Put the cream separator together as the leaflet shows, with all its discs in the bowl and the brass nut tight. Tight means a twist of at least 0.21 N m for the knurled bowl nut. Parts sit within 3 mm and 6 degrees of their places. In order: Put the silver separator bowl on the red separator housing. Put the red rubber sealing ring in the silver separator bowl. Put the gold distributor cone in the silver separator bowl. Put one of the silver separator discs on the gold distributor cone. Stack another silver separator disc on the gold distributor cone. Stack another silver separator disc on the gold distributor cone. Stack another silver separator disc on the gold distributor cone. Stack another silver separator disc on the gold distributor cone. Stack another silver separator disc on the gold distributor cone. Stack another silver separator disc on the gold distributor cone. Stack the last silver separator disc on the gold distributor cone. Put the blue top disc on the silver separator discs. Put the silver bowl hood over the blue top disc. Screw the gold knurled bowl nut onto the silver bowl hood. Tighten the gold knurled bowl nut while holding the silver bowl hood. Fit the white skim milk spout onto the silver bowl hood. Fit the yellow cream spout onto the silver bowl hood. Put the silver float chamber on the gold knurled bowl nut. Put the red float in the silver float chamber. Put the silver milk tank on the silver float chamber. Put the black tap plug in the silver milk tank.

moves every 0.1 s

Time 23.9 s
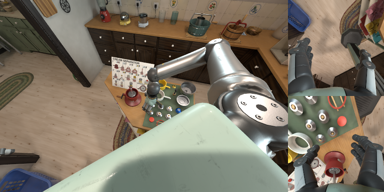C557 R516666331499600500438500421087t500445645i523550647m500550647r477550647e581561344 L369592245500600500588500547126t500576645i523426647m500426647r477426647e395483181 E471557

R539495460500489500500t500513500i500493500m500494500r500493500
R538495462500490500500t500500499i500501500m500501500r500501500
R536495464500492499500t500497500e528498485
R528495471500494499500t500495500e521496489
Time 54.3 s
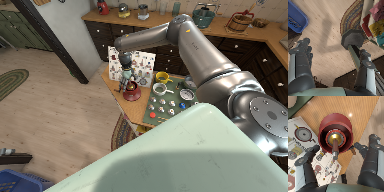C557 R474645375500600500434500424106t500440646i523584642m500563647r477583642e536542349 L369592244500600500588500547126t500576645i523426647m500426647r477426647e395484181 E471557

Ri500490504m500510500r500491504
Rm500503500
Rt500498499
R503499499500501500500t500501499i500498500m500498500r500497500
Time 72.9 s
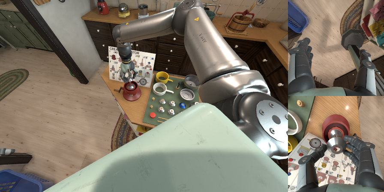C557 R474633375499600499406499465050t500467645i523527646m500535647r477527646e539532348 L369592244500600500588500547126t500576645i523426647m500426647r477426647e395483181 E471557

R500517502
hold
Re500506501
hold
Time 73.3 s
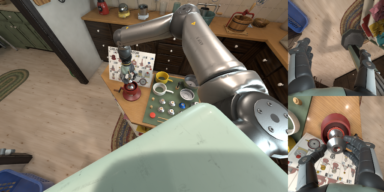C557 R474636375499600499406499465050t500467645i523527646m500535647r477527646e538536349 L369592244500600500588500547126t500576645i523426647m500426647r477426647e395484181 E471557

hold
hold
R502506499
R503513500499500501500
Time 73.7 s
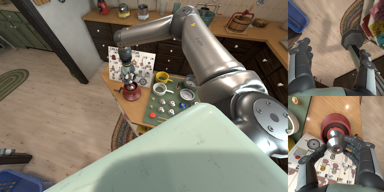C557 R474639375499600499406499465050t500467645i523527646m500535647r477527646e538537349 L369592244500600500588500548126t500576645i523426647m500426647r477426647e395483181 E471557

R503517500
R502519500
R501524499
R501526499
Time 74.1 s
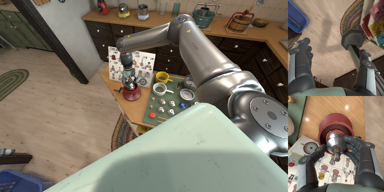C557 R474648375499600498406498465050t500467645i523527646m500535647r477527646e537542349 L369592244500600500588500548126t500576645i523426647m500426647r477426647e395483181 E471557

R501522499
R501515499
R501506500
hold
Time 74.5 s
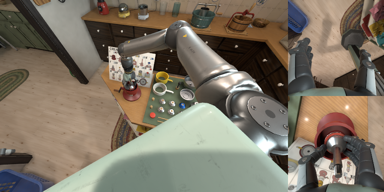C557 R474654375498600498406498465050t500467645i523527646m500535647r477527646e536547349 L369592244500600500588500547126t500576645i523426647m500426647r477426647e395484181 E471557

R502500499
hold
Rt500504500m500495500
Rt500501500m500498500
Rt500499500i500501500m500501500
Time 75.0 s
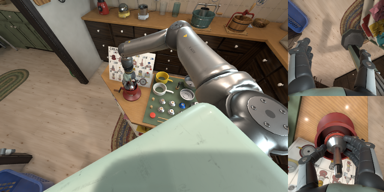C557 R474654375498600499406498465051t500467645i523527646m500535647r477527646e536547349 L369592244500600500588500548126t500576645i523426647m500426647r477426647e395484181 E471557

Rr500501500
Rt500499500i500502500m500501500r500502500
Rt500499500i500502500m500502500
Rt500497500i500504500m500504500r500504500
Rt500492500i500509500m500508500r500510500
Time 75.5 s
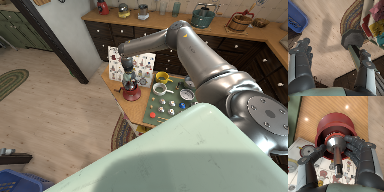C557 R474654375498600499406498465055t500464645i523531646m500537647r477530646e536547349 L369592244500600500588500547126t500576645i523426647m500426647r477426647e395484181 E471557

Rt500493500i500509500m500510500r500513500
Rm500507500r500513500
Rt500498500i500504500m500501500r500507500
Rm500497500r500500501
Rm500496500
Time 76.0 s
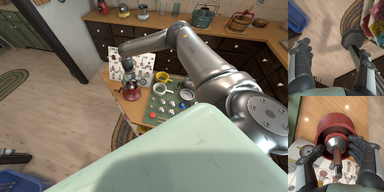C557 R474654375498600499406498465066t500459645i523539646m500542647r477541647e536547349 L369592244500600500588500548126t500576645i523426647m500426647r477426647e395484181 E471557

Rm500496500
Rr500499500
hold
R501497500
R501489500
R501480499
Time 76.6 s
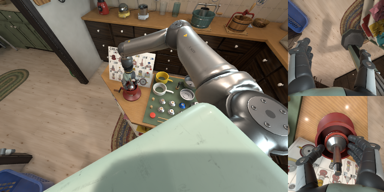C557 R474652375498600499406498465064t500459645i523539646m500540647r477540647e536546349 L369592244500600500588500548126t500576645i523426647m500426647r477426647e395483181 E471557

R502469499e502479499
R502459499
R504453498
R509456494
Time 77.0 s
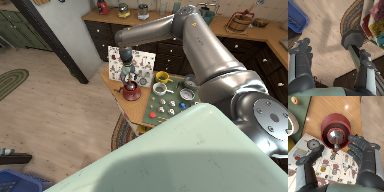C557 R475635375498600499406498465064t500459645i523539646m500540647r477540647e540535349 L369592244500600500588500547126t500576645i523426647m500426647r477426647e395483181 E471557

R521470485
R535488477500499499500
R543500472500498500500
R545508470500498500500e542500498
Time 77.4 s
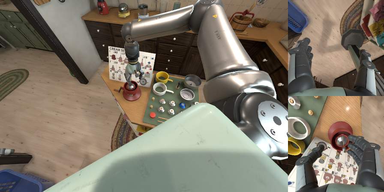C557 R487628366498600499407498464064t500459645i523539646m500540647r477540647e556531349 L369592244500600500588500547126t500576645i523426647m500426647r477426647e395483181 E471557

R542517471500498499500e536507498
R538525473500498499500e531514498
R537530474499498499500e530517497
R537529474499498500500e529515495
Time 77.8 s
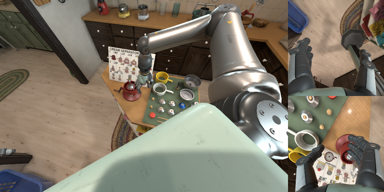C557 R504639354499600499408499461064t500459645i523539646m500540647r477540647e571536348 L369593245500600500588500548126t500576645i523426647m500426647r477426647e394484181 E471557

R538529473500498500500
R538529473
R538529473500498499500
R536529474e530524488 Le500500502
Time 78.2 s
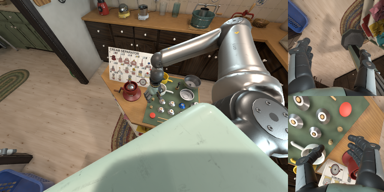C557 R520652343500600499409500459064t500459645i523539646m500540647r477540647e584544344 L369593245500600500588500548126t500576645i523426647m500426647r477426647e394484181 E471557

R535528475500498500500
R533526477
R526520482501499500500e522515487
R518513487e516514489
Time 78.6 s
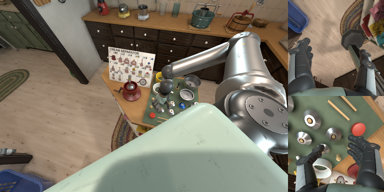C557 R534663334500600500410500457064t500459645i523539646m500540647r477540647e596552338 L369593245500600500588500548126t500576645i523426647m500426647r477426647e394484181 E471557

R509506493e508508494
Re501504498
hold
hold
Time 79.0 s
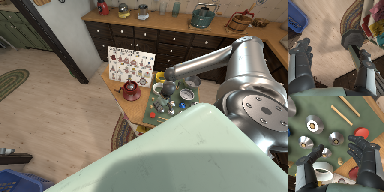C557 R536664332501600500410501457064t500459645i523539646m500540647r477540647e598554336 L369592245500600500588500548126t500576645i523426647m500426647r477426647e394483181 E471557

R501506499
R502513499499500501500
R502518499
R501520500500500501500
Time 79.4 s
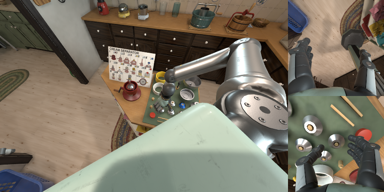C557 R536669332500600499410500457064t500459645i523539646m500540647r477540647e598556336 L369592245500600500588500547126t500576645i523426647m500426647r477426647e394483181 E471557

R500518499
R500513499
R500507499
hold
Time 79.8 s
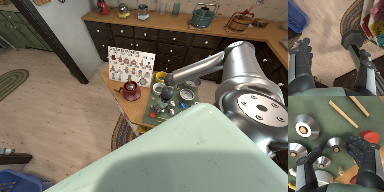C557 R536676332499600499410499457064t500459645i523539646m500540647r477540647e596559337 L369592245500600500588500548126t500576645i523426647m500426647r477426647e394483181 E471557

hold
hold
Rt500504500i500497501m500497500r500496500
Rt500505500i500495501m500493500r500495500
Rt500505500i500495500m500495500r500495500
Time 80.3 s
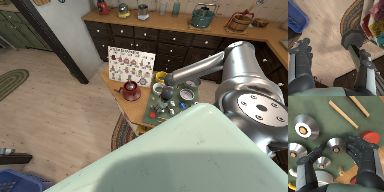C557 R536676332499600499410499457057t500462645i523536647m500536647r477536647e596559337 L369592245500600500588500547126t500576645i523426647m500426647r477426647e394483181 E471557

Rt500505500i500495500m500495500r500495500
Rt500505500i500495500m500495500r500495500
Rt500502500i500499500m500499500r500499500
Rt500503499i500499499m500498499r500499499
Rt500507499i500498499m500496499r500497499
